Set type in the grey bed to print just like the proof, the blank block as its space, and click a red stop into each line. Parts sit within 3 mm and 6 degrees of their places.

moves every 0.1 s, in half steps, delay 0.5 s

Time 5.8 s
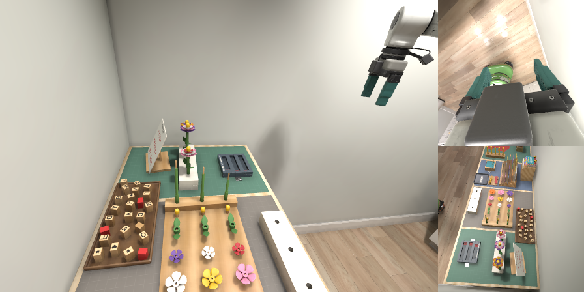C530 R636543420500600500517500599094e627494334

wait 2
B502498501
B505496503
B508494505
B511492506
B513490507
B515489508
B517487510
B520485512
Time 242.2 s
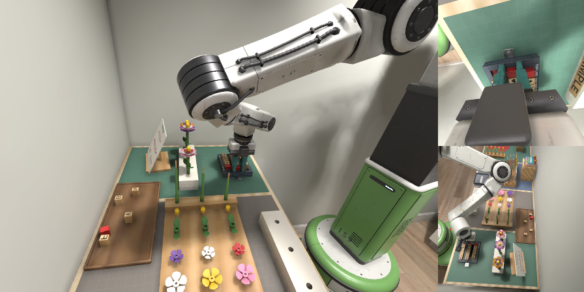C530 R527621413500600500401500484026e495525343

R500480500
R500472500
R498466500500500500507
R494454498
R486440495
R471426490
R453418485500500500503
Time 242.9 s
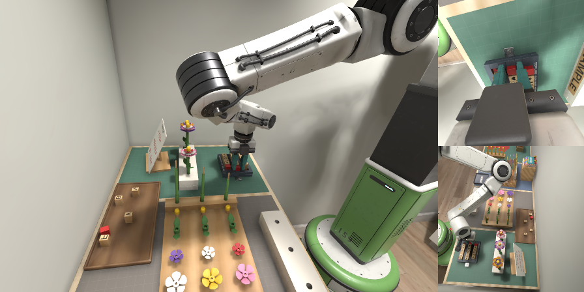C530 R527618413500600500401500484026e495524343

R430418477e491400461
R412424470500498500500
R401432463500496502500
R397440459502496502500
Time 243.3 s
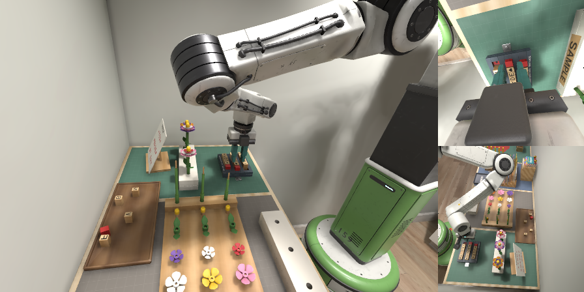C530 R525607412500600500401500484031e493517341

R393450453502496504500
R390458449502496504500
R392468443504494504500
R393478437504492506500e527466456
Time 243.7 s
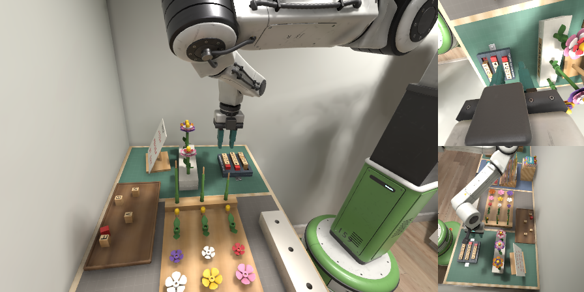C530 R512592408500600500401500483032e492498332

R397488429505490508500
R401498425505490510500
R404510418507488510500
R410522414507486510500
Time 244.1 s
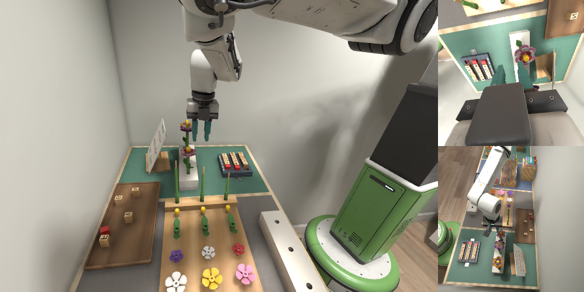C530 R486580397497600502402498480029e496483321

R416532410505486512500
R422540409505486512500
R428548409507486512500
R432556410507484514500e518548475
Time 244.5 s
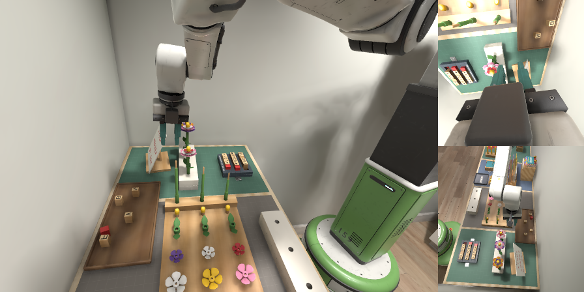C530 R465579381491599506404493473029e502479311

R438566414505484514500
R444574420505484512500
R458580437505488510500
R471580458503492508500
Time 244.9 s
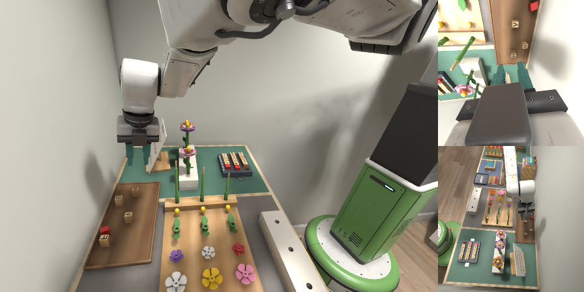C530 R447586362484598509408488463029e507485303

R484570477500494506500
R493556488
R498536496
R498518500
